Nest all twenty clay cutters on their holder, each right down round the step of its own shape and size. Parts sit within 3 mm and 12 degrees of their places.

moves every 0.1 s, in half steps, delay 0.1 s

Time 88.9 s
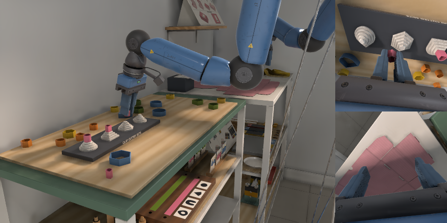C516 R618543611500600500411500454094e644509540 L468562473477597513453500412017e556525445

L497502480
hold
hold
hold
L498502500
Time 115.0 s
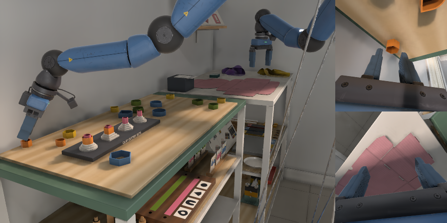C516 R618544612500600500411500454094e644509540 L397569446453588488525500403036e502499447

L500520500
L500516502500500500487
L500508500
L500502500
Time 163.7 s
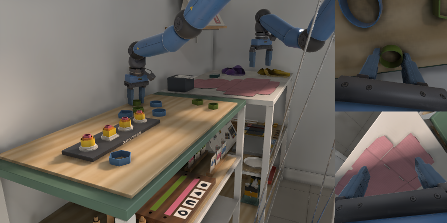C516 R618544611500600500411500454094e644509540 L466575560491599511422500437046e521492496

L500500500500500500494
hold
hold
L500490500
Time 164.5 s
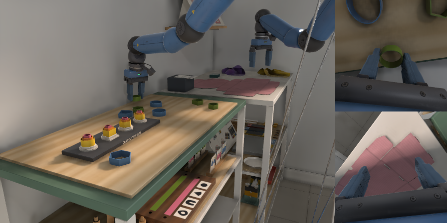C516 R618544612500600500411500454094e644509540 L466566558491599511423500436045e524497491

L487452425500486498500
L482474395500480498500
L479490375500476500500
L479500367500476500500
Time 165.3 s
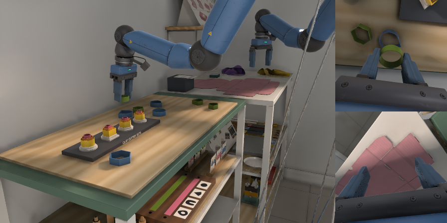C516 R618544611500600500411500454094e644509540 L459559508488599508448500415045e533516462

L479500367500474500500
L479500367500474500500
L479500367498474500500
L479502367498476500500
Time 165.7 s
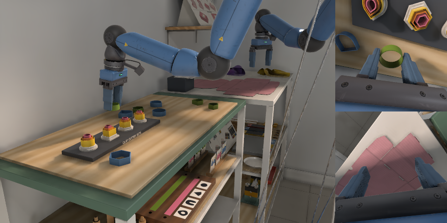C516 R618544611500600500411500454094e644509540 L454559479487599505466500406045e536520452

L479502367498476500500
L479502367498474500500
L480504371500474500500
L481504381500478500500
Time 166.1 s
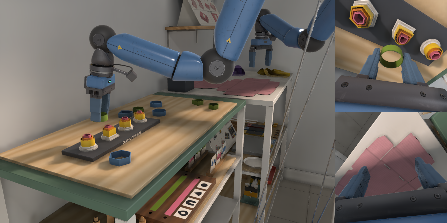C516 R618544611500600500411500454094e644509540 L450560450486599503484501401045e536520444

L485502397498482500500
L490500426498486500500
L493500456498490500500
L496500483
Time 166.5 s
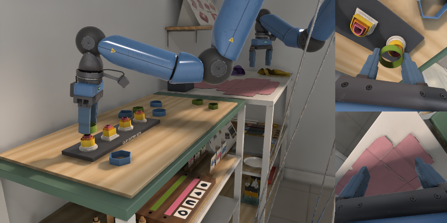C516 R618543611500600500411500454094e644509540 L448560434486599501494500400045e534519439

L499500496
hold
hold
L500502498
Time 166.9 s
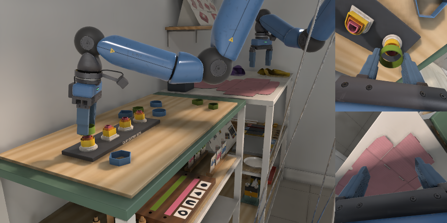C516 R618544611500600500411500454094e644509540 L447560432486599500495500400045e534519439

L500508498
L500520498
L502530500
L502532500
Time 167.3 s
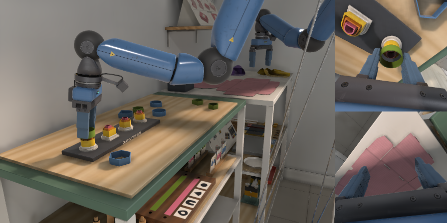C516 R618544611500600500411500454094e644509540 L447564432486599500495500400045e534519439

L502528500
L500520500
L500514500
L500510500
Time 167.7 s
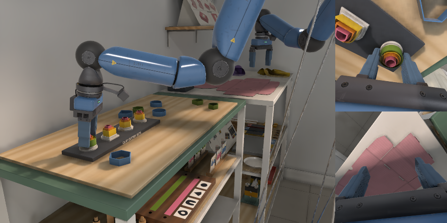C516 R618544611500600500411500454094e644509540 L447569432486599500495500400045e535520439

L500506500500500500510
L500502500500500500508
hold
hold
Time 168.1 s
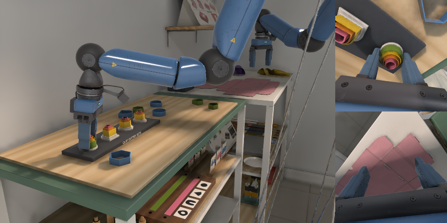C516 R618544611500600500411500454094e644509540 L447570432486599500495500400049e535520439

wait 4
L500500500
hold
L500490500
L502480500
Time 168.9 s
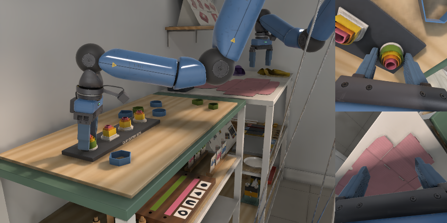C516 R618544611500600500411500454094e644509540 L447570432486599500495500400053e535520439

L502464500
L503454503500502498497
L513462519500504498500
L526478539500508498500
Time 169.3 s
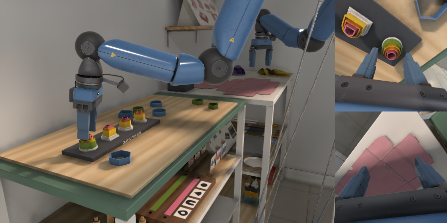C516 R618544611500600500411500454094e644509540 L448562433486599500494500400053e534519439

L547490566501514498500
L563496587501520498500
L573500601499524496500
L577500609499524496500
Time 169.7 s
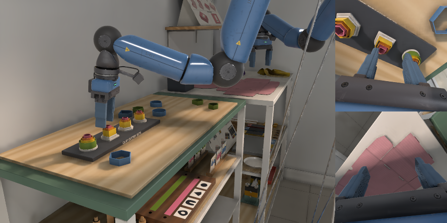C516 R618544611500600500411500454094e644509540 L461560452488599502480499402050e545523444

L579500610501524496500
L579500610501526496500
L577500611499526496500
L579502610499524496500
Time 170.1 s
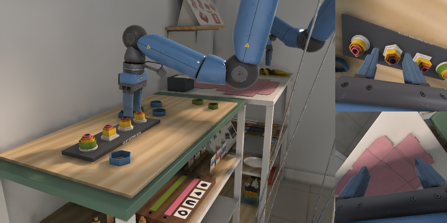C516 R618544611500600500411500454094e644509540 L478560476491600503462499408050e555525446

L579502612501524496500
L579500612501526496500
L578498613499526496500
L577500611499524496500
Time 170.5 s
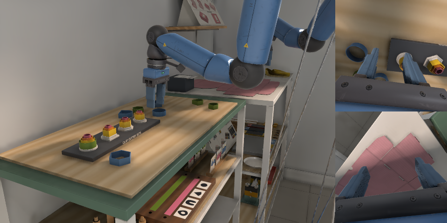C516 R618544611500600500411500454094e644509540 L496560500494600503445499416050e558525449

L577502611499524496500
L578504613499526496500
L578508613499526496500
L578514613499524496500
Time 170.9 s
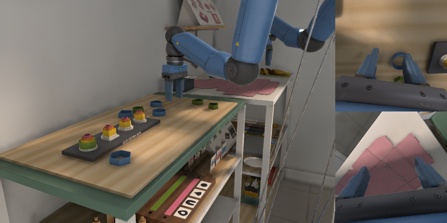C516 R618544611500600500411500454094e644509540 L513561524496600501430499428050e556523458

L578522613499524496500
L577528611499524496500
L571528602499522496500
L561524588499520496500
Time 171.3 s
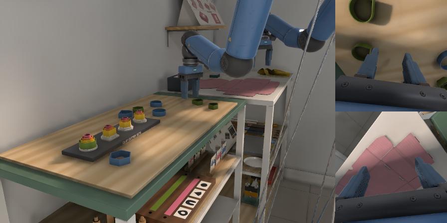C516 R618544611500600500411500454094e644509540 L529567548499600500419499441050e556519473

L543516564501514498500
L526508539502508500500
L511504518502504500500
L503500505
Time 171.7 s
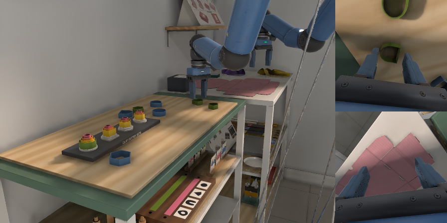C516 R618544612500600500411500454094e644509540 L536569557499600500415499448050e556516480

hold
hold
L500506500
L500512500
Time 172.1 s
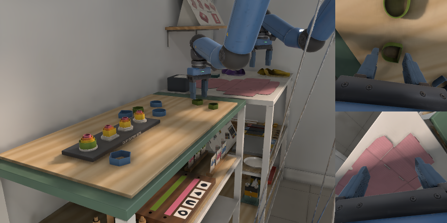C516 R618544611500600500411500454094e644509540 L536570557500600500415500448050e556516480

L500518500
L500524500
L500520500500502500500
L500514498500502500487
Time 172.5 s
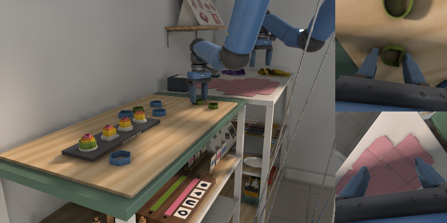C516 R618544611500600500411500454094e644509540 L536574557500600500414500448050e556516480

L500508500500500500500
L500504500
L500500500
hold
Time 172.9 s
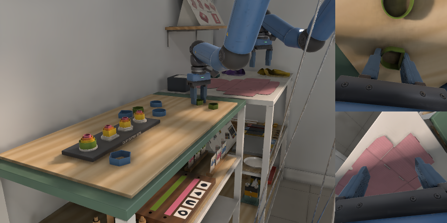C516 R618544611500600500411500454094e644509540 L536576558500600500414500448041e556516480

hold
L500500500500500500496
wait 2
L500488498500500500505
L500474498
L496454493500496500500
L487440483500490500500
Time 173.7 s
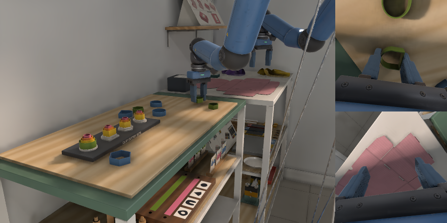C516 R618544612500600500411500454094e644509540 L535570557500600500415500447041e556517480

L471442460500478500500
L453454437500464500500
L437474415500452500500
L425490397498442500500
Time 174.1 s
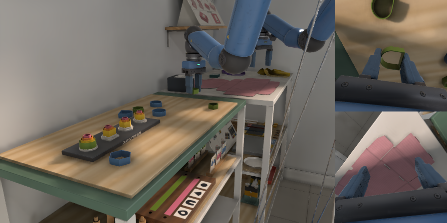C516 R618544612500600500411500454094e644509540 L526560544500600501431500428041e555520471

L419498390498438499500
L419500390498436500500
L419502390498436500500
L419502388498438500500
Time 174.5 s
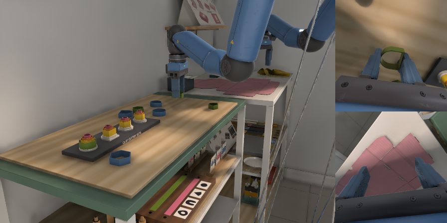C516 R618544611500600500411500454094e644509540 L508560520500600500472500404041e554523458

L419500388500438500500
L417500389500436502500
L417502389499436502500
L417502389498436500500
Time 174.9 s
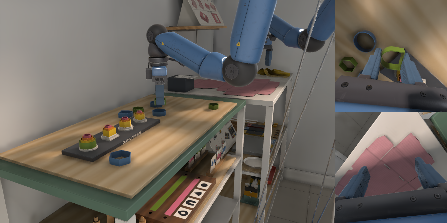C516 R618544611500600500411500454094e644509540 L491560496500600501519501402041e553524451

L417502389498436500500
L417502389498436500500
L417502389498438500500
L419502390498438500500
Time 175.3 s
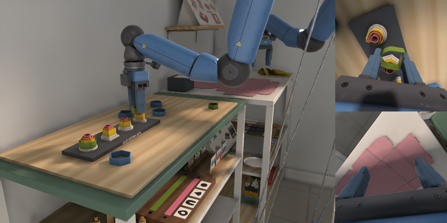C516 R618544611500600500411500454094e644509540 L475560475501600501558500418041e548523449

L425504399498442500500
L435504413499450502500
L453502437499466502500
L472500462498480500500
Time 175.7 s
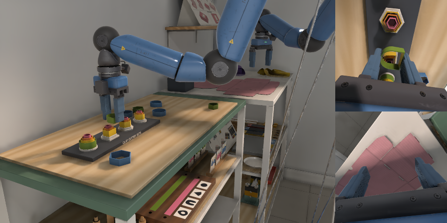C516 R618543611500600500411500454094e644509540 L459561453500600501586500449041e537520445

L487500483498490500500
hold
hold
hold
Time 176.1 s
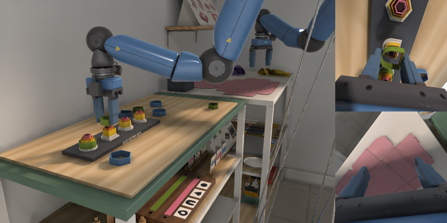C516 R618544611500600500411500454094e644509540 L458561451500600500588500453041e535520444

L498504500
L498510500
L500520500
L502530500
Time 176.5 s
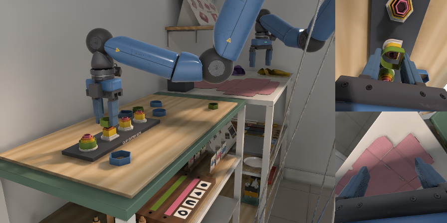C516 R618544611500600500411500454094e644509540 L457562451500600500588500453041e535520444

L500532500
L500528500
L500520500
L500514498
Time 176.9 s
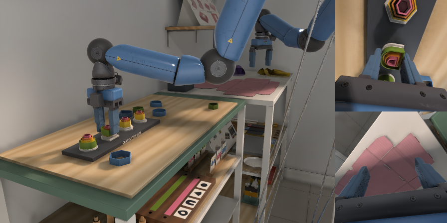C516 R618544611500600500411500454094e644509540 L458569451500600500588500453041e536520444

L500508498
L500506500500500500510
L500504500500500500509
hold
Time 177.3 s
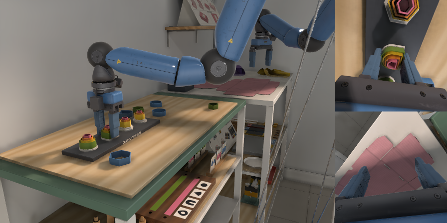C516 R618544611500600500411500454094e644509540 L458571451500600500588500453041e537520444

hold
hold
hold
hold
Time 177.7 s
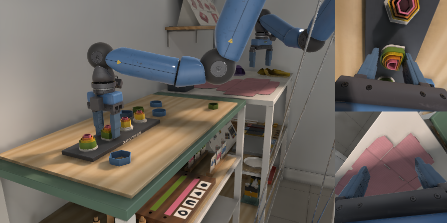C516 R618544611500600500411500454094e644509540 L458571451500600500588500453050e537520444

hold
hold
hold
L502498500
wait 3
L500490500
L500478500
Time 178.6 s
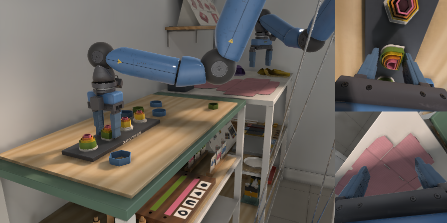C516 R618544611500600500411500454094e644509540 L458570451500600500588500453050e537520444

L500464500
L501454504500502500503
L506462523500512500500
L510476547500524500500
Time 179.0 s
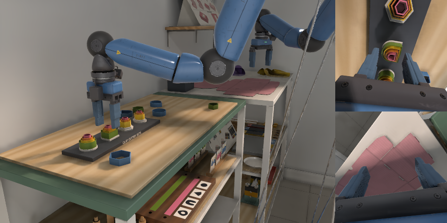C516 R618543611500600500411500454094e644509540 L458562453500600500586500449050e536520445

L514488579500540500500
L518496607500556500500
L523500626500566500500
L525500632502570500500
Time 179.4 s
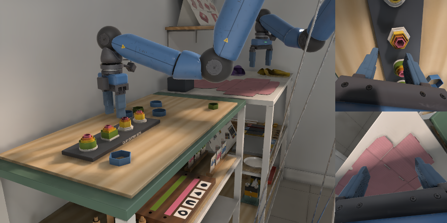C516 R618543611500600500411500454094e644509540 L461561471500600499565500424053e536520449

L525500634502570500500
L525502634500570500500
L525508634500570500500
L523514632502570500500
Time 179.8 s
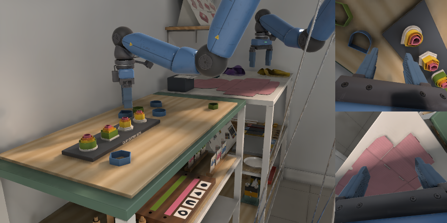C516 R618543611500600500411500454094e644509540 L467561505499600499510499401053e534517463

L522522622501564498500
L518526605502554500500
L512526573502538500500
L507522544500522500500
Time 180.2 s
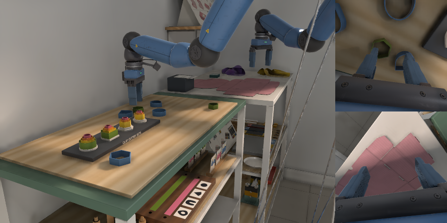C516 R618544612500600500411500454094e644509540 L472567528500600499470500405053e531512474

L503516520500510500500
L501510504
L500504498502500500500
hold
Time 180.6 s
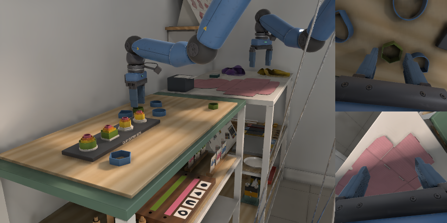C516 R618544611500600500411500454094e644509540 L472569530500600500465500406053e530511476

hold
hold
L500506498
L500512498
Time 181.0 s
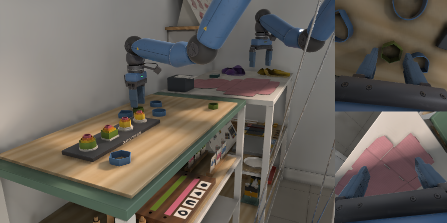C516 R618544611500600500411500454094e644509540 L472570530500600500465500406053e530511476

L500518498
L500522500
L500522500
L502514500500500502487
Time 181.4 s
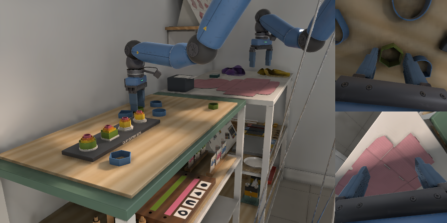C516 R618544611500600500411500454094e644509540 L472574530500600500465500406053e530511476

L502508500
L500504500500500500500
hold
hold
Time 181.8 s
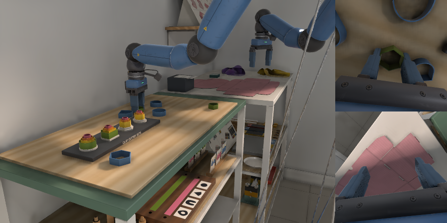C516 R618544611500600500411500454094e644509540 L472576530500600500465500406043e530511476

hold
L502498500500500500495
hold
hold
L500500498
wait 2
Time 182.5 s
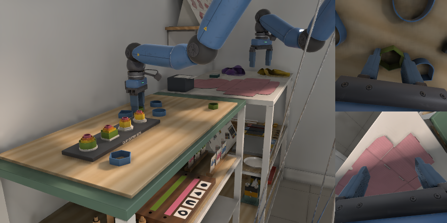C516 R618544611500600500411500454094e644509540 L472576530500600500465500406043e530511476

L500488500
L500474500
L500454492
L501438477500502500500
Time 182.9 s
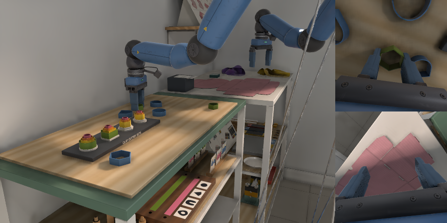C516 R618544612500600500411500454094e644509540 L472570529500600500465500406043e531511475

L497440447500504500500
L494454417500504500500
L492476386500506498500
L491492366498508499500
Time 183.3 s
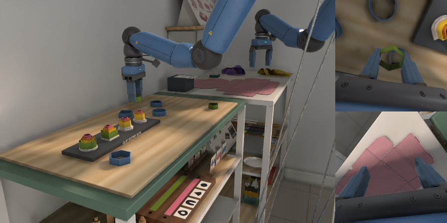C516 R618544612500600500411500454094e644509540 L471560513500600501462500408043e534516466

L491500356498510500500
L489504356500510500500
L492504368500508498500
L493504388498506500500
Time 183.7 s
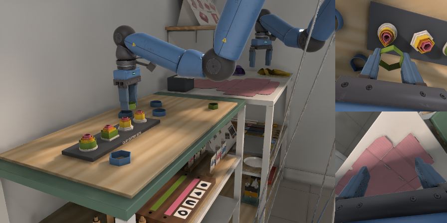C516 R618543611500600500411500454094e644509540 L469560482500600501456501410043e540521452

L494504419498504500500
L496502450498504500500
L498500476
L500500494
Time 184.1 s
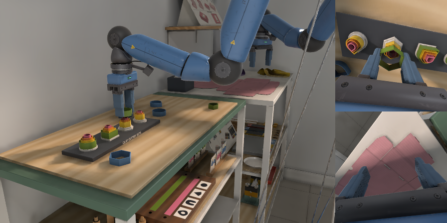C516 R618543611500600500411500454094e644509540 L468561470500600500453500412043e542522449

hold
hold
L500504500
L500510500
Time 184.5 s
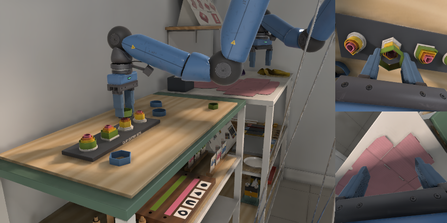C516 R618544611500600500411500454094e644509540 L468561470500600500453500412043e543522449

L500520500
L500530500
L500532500
L502528500
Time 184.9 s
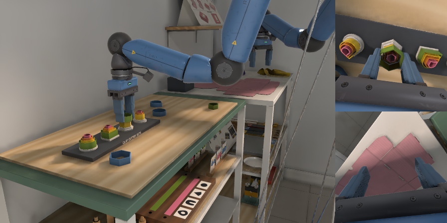C516 R618544611500600500411500454094e644509540 L468567470500600500453500412043e544522448

L502522500
L500516500
L500508500
L500504500500500500510
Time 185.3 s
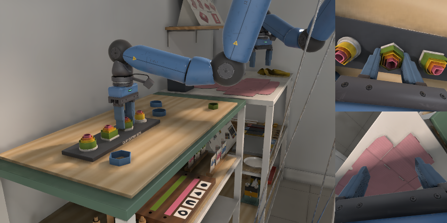C516 R618544611500600500411500454094e644509540 L468571470500600500453500412043e544522448

L500502500500500500508
hold
hold
hold
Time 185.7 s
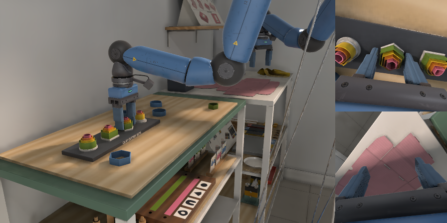C516 R618544611500600500411500454094e644509540 L468571470500600500453500412051e544522448

hold
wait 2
L501492498
L502480500
L500464500
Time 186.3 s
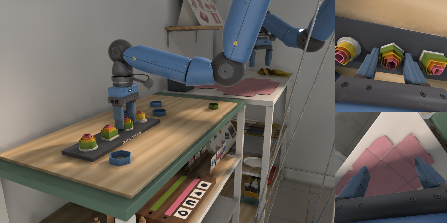C516 R618544611500600500411500454094e644509540 L468569470500600500453500412051e544522448

L503454503
L518462514500502500500
L536476530500508500500
L560488551500512500500
